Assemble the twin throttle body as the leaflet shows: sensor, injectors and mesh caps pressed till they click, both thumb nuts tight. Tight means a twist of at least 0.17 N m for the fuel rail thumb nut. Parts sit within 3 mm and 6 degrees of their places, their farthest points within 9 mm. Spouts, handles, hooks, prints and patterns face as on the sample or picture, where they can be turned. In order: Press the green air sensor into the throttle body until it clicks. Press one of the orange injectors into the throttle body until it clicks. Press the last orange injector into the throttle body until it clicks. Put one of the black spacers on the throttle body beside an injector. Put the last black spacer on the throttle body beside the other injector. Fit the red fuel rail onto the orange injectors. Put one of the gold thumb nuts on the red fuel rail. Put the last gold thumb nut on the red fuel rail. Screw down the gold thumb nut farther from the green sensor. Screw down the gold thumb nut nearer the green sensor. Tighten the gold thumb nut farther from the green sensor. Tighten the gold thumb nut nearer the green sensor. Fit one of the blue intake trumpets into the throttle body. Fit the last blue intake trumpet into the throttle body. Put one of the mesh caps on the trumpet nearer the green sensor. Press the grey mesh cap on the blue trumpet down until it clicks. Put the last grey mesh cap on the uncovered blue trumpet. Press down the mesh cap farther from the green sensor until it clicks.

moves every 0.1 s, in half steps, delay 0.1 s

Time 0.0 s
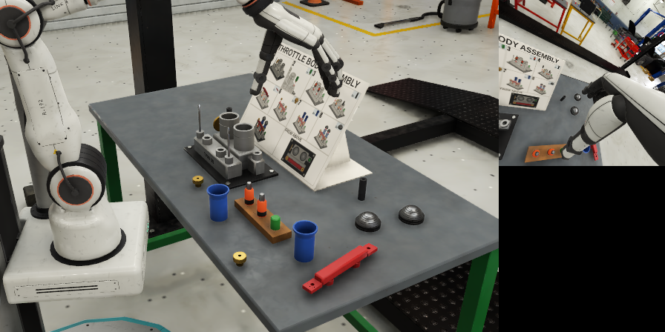C528 R525604552499600500599501510136t521485675i530648677m506649678r482650673l460647646e393558525

hold
B496496500
B488487500
R497498495 B477476500
B469467500
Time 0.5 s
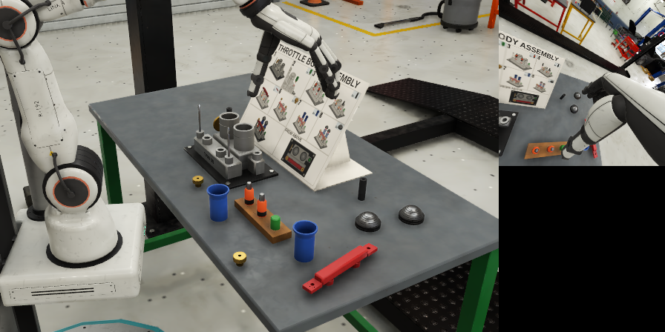C528 R521604546499600500599501510136t521485675i530648677m506649678r482650673l460647646e388558519

B466464500
B467466500
B475475500
B487486500
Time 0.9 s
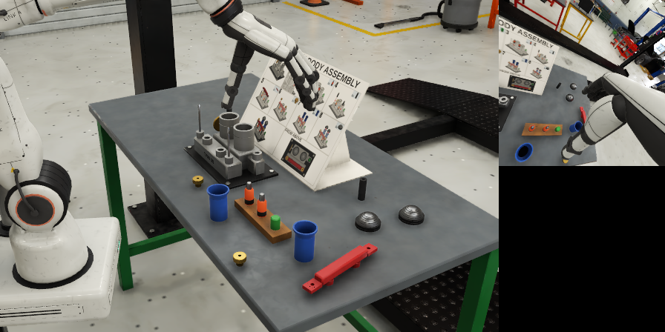C528 R508604529500600501599500510136t521484675i530648677m506649678r482650673l460647646e376558503

hold
hold
hold
hold
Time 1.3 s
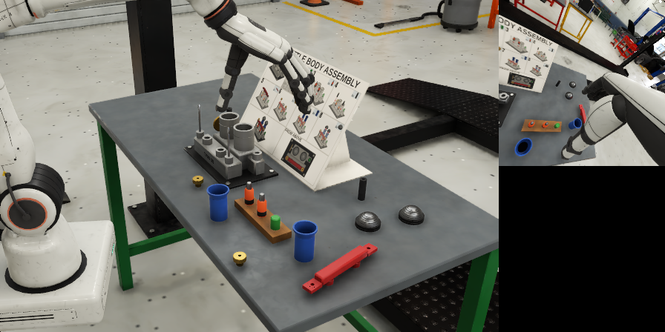C528 R508604529499600500599500510136t521484675i530648677m506649678r482650673l460647646e375558502

hold
hold
Ri501500500r500489502l500498501
Ri502500500m502500500r500447494l502472509
Ri503500500m503500500r502412457l508428497
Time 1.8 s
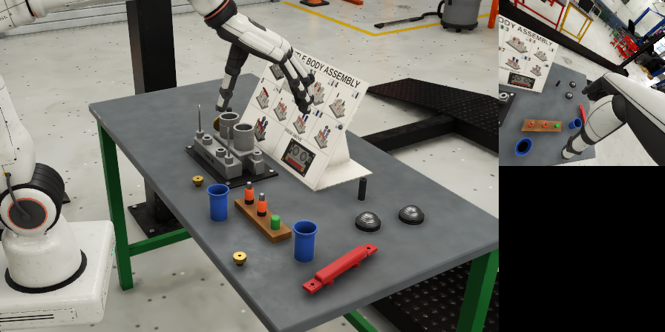C528 R508604529499600500599501510136t521484675i530648677m506649678r482647673l460646646e375558502

Rr504426428l510413459
Rr502465437l506443434
Ri501500500r501494469l502481447
Rr501499493l500501476
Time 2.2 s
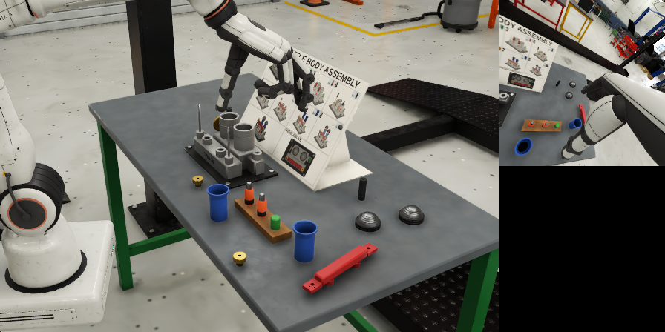C528 R508604529499600500599501510136t521484675i533648677m509649678r485557607l469554611e375558502

Rr501500497l501500497
R500496498t500505501i500492501m500494500r500501493l501501496
R500490498t500511501i500486501m500489500
R500488498500496500500t500511501i500486500m500488500
